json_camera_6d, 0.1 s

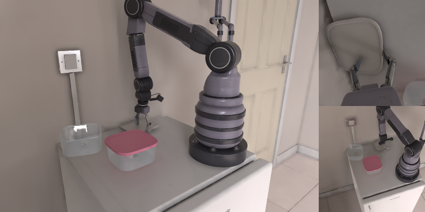R -73 87 1021, -4 88 48, 73 36 -59, 61. Camera 1268, -1 -95 -30
{"arm": {"position": [-0.073, 0.087, 1.021], "rotation": [0.687, -0.319, 0.654, 0.726, 0.356, -0.589], "gripper": 0.061}}

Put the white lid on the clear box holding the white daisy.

{"arm": {"position": [-0.077, 0.078, 1.018], "rotation": [0.636, -0.476, 0.607, 0.771, 0.355, -0.529], "gripper": 0.059}}
